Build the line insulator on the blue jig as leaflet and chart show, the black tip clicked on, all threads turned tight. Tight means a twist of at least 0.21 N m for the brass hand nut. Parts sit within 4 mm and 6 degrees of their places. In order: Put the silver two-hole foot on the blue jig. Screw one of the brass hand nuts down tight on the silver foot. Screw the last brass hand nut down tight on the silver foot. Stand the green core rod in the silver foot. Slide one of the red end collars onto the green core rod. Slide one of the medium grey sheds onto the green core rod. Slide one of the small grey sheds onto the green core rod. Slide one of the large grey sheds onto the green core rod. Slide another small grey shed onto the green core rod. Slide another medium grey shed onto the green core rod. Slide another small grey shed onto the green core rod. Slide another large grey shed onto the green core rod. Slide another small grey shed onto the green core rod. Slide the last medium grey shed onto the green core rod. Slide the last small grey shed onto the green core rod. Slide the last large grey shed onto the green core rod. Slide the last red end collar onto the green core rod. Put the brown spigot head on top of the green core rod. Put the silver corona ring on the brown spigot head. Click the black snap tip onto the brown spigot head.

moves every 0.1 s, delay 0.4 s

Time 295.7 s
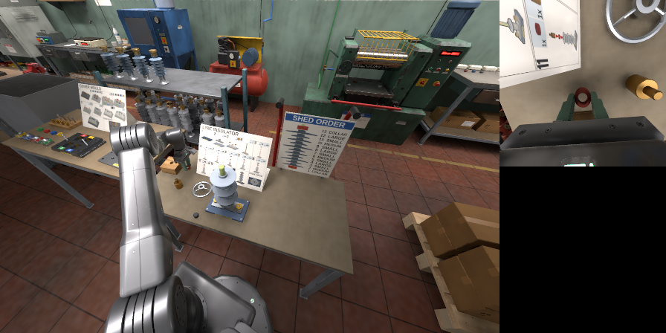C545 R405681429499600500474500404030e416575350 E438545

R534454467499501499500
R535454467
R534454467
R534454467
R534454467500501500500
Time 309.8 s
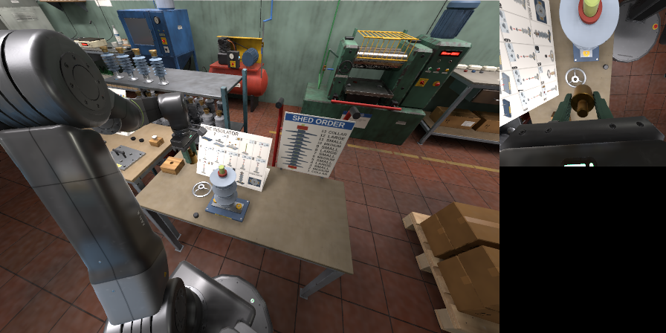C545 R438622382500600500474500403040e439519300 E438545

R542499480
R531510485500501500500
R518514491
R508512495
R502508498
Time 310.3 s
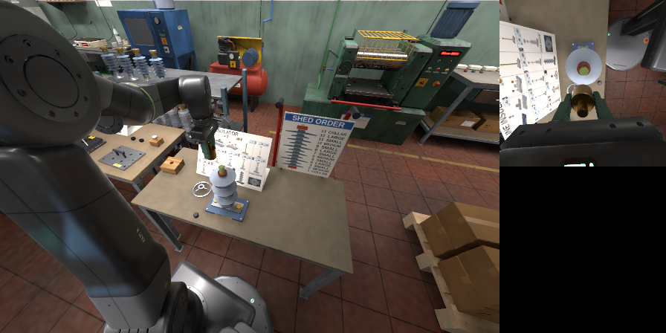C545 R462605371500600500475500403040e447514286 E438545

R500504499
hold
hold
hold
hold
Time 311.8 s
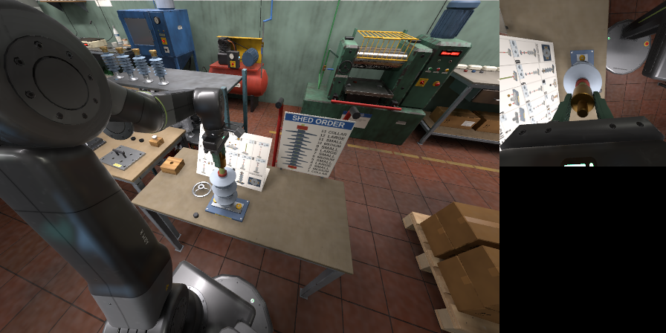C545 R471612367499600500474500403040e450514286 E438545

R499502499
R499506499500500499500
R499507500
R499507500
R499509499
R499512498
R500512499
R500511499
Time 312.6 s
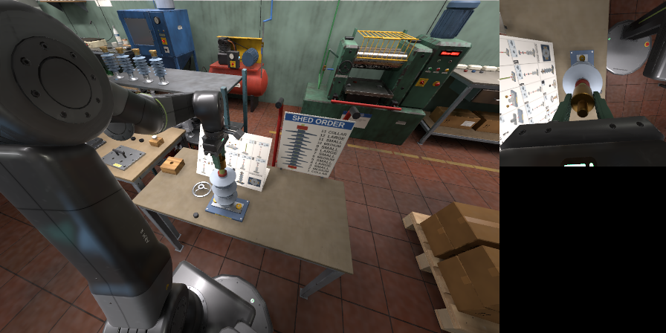C545 R471615367500600500474500403040e450514287 E438545

R500507499
R500503499
hold
hold
R499500499500500500516
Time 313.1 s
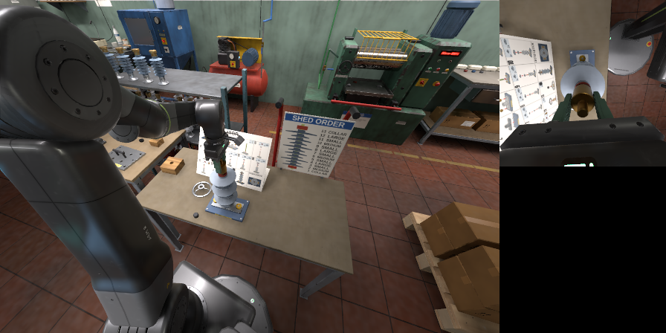C545 R471621367500600500474500403040e450515290 E438545

hold
hold
R500500499
hold
hold
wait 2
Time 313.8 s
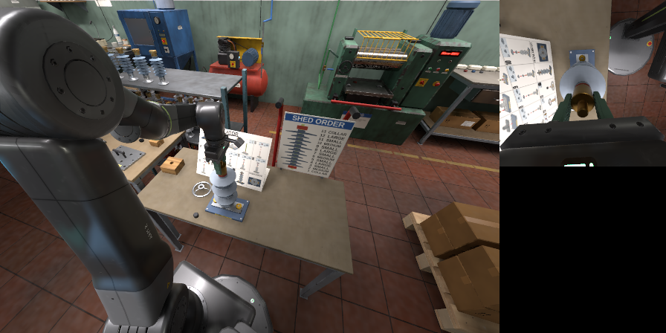C545 R471622367500600500474500403046e450515291 E438545

R499494499
R499487499
R500475499
R499466500500500500492
R497463501
R492467504
R482477512
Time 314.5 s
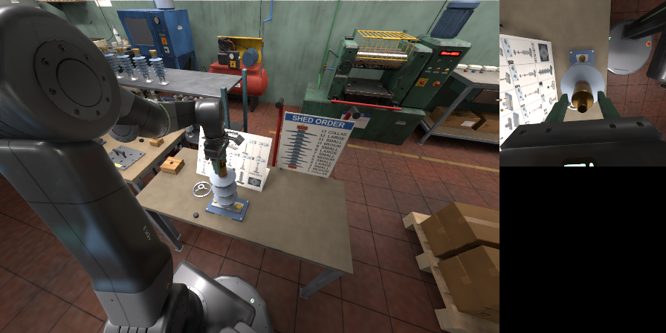C545 R471619367500600500474500403056e450515290 E438545

R473488519500500501500
R466506524
R463523526500499500500
R465537524
R470546520501499500500
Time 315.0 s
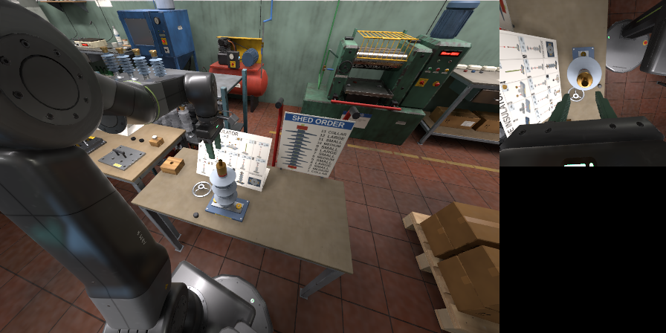C545 R465603371500600500474500403048e449513285 E438545

R475551516501499500500
R478554514500499500500
R481556512500499500500
R482556512
R483556511
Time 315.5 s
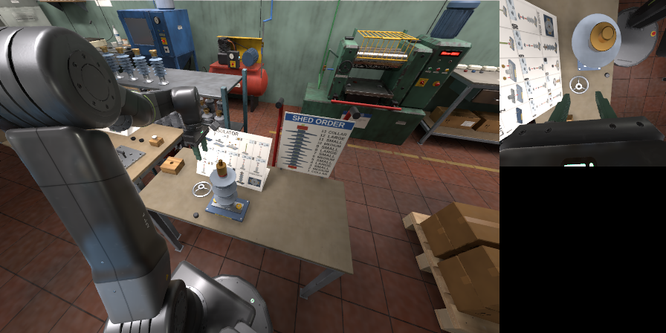C545 R448620384500600500475500403048e443518299 E438545

R484556510
R485556509
R486553508
R490545505
R495535503
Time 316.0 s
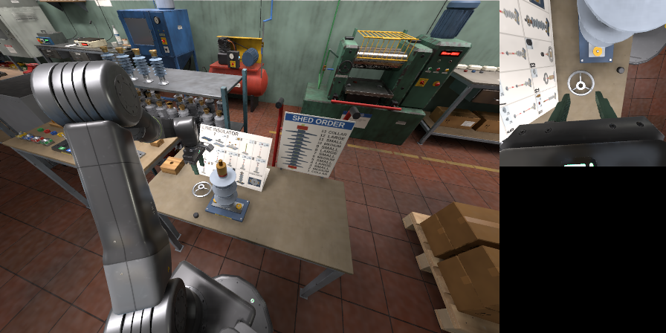C545 R438650391501600499476500403048e436530319 E438545

R498523501
R499515500
R500508499
R500504499
hold
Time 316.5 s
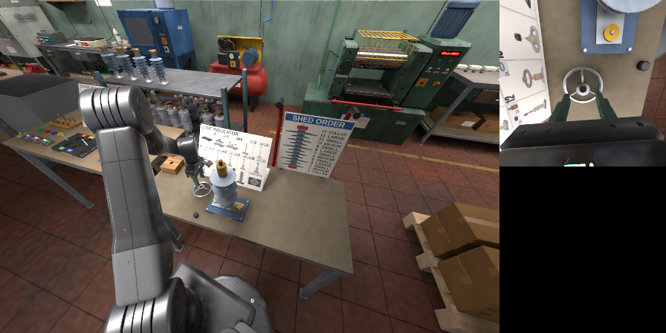C545 R433675394501600499476500403048e430545334 E438545

hold
hold
hold
hold
R501499499
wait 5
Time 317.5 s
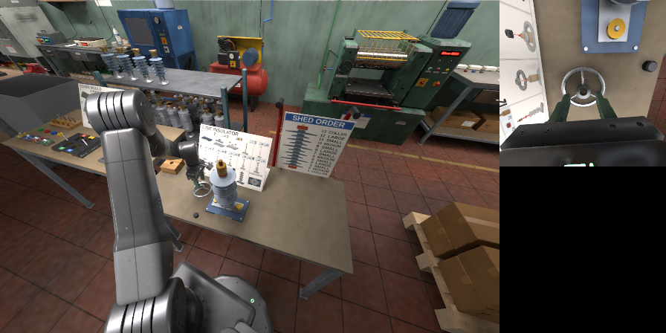C545 R433678395500600500476500403048e429547336 E438545

hold
R501503498500501500500
R501508498500502500500
R501514498500502501500
R500518498501502501500
R500515498
R500510498
R500506499
R500503500
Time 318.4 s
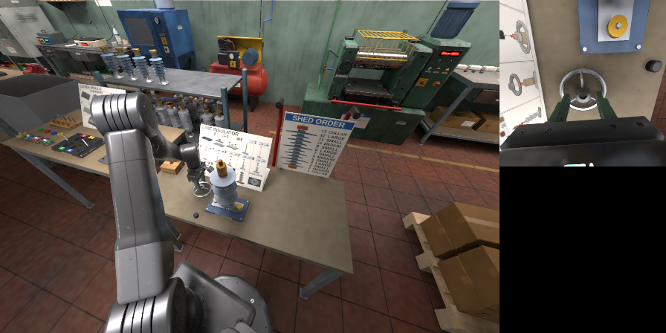C545 R433683394500600500474500403048e429550338 E438545

hold
hold
R501499498500500500460
R501499498500500500460
R500499499500500500460
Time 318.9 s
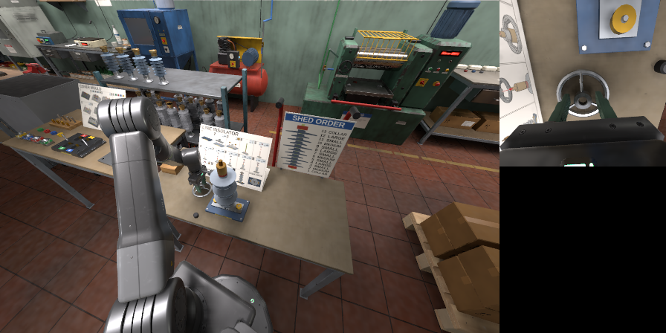C545 R433688394500600501473500404048e429553341 E438545

hold
R500499499500500500460
R501499499500500500490
R501499499500500500490
R500499499500500500490
hold
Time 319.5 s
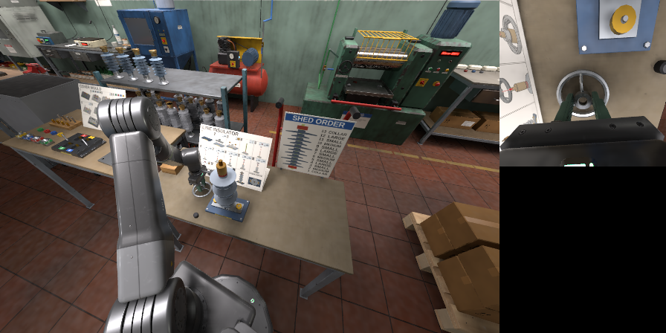C545 R433688394500600500473500404033e429553341 E438545

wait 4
R500493499
R501485499
R501472499
R502459499
R504447499
R506439498
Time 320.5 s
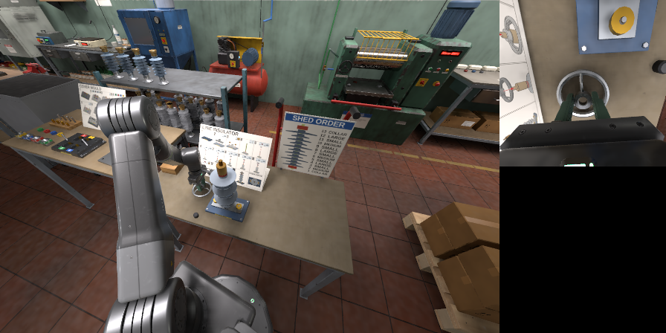C545 R433686394500600500473500404033e429552340 E438545

R507436496500499500500
R508436493
R509437491500499500500
R511437490500499500500
R514438487
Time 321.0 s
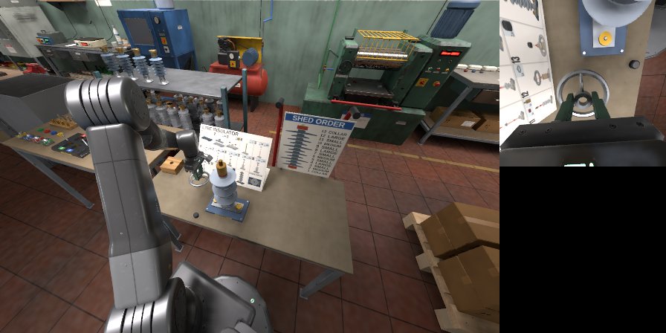C545 R434664394500600500473500404033e432539329 E438545

R516440484
R520442482
R524444479
R530449476
R536456473499501500500
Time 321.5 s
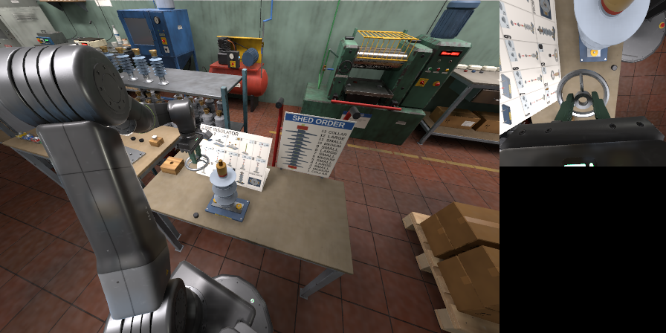C545 R440630389499600501475500403033e438524309 E438545

R542470471499502499500
R544485471500503499500
R538502475500503500500
R530515481
R518519490499501499500
